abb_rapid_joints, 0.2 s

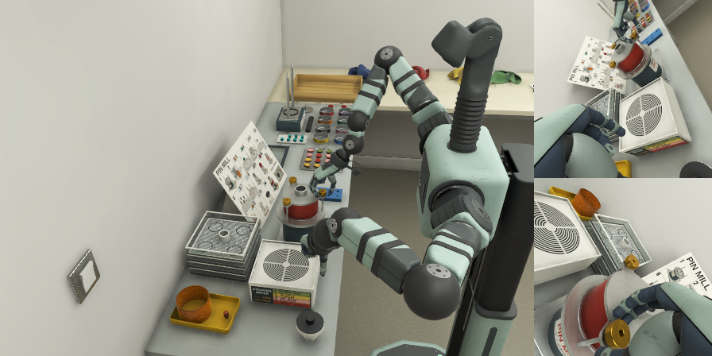R joints 141 47 16 138 23 29 -39, 411 -226 213, -1 0 -100, 97 23 -1, 35, tips 13 16 104, 20 63 106, 5 63 105, -9 33 55. L joints 132 72 56 132 48 -13 -85, 389 197 294, 0 0 -100, -49 87 0, 41, tips 13 -2 104, 12 -76 106, 5 -37 63, -8 -34 56. Torso joints 817. Base. Camera 303 1048 1118, 19 -81 -55, -98 -20 -5
T_ROB_R: MoveAbsJ [140.7,46.7,15.6,138.1,23.3,29.3,-39.3], vmax, fine, tool0;
T_ROB_R: g_MoveTo 34.7;
T_ROB_R: Set_thumb [12.5,15.8,104.2];
T_ROB_R: Set_index [19.7,63.1,105.5];
T_ROB_R: Set_middle [5.4,63.2,105.1];
T_ROB_R: Set_ring [-8.6,33.4,55.2];
T_ROB_L: MoveAbsJ [131.9,71.9,55.5,131.8,48.2,-12.7,-85.4], vmax, fine, tool0;
T_ROB_L: g_MoveTo 41.2;
T_ROB_L: Set_thumb [12.9,-2.4,104.4];
T_ROB_L: Set_index [12.5,-75.8,105.6];
T_ROB_L: Set_middle [5.1,-36.6,62.5];
T_ROB_L: Set_ring [-8.4,-34.0,55.5];
Set_torso [816.9];
Set_base [0.0,0.0,0.0];

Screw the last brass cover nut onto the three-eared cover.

T_ROB_R: MoveAbsJ [143.4,56.1,12.2,132.5,16.8,11.6,-70.9], vmax, fine, tool0;
T_ROB_R: Set_thumb [12.6,15.6,104.2];
T_ROB_R: Set_index [19.7,63.2,105.5];
T_ROB_R: Set_middle [5.4,63.7,105.1];
T_ROB_R: Set_ring [-8.6,33.4,55.3];
T_ROB_L: MoveAbsJ [131.9,71.7,55.6,131.7,48.2,-12.8,-85.4], vmax, fine, tool0;
T_ROB_L: g_MoveTo 41.1;
T_ROB_L: Set_thumb [12.6,-2.5,104.0];
T_ROB_L: Set_index [12.6,-75.3,105.6];
T_ROB_L: Set_middle [5.1,-36.6,63.2];
T_ROB_L: Set_ring [-8.4,-34.0,54.8];
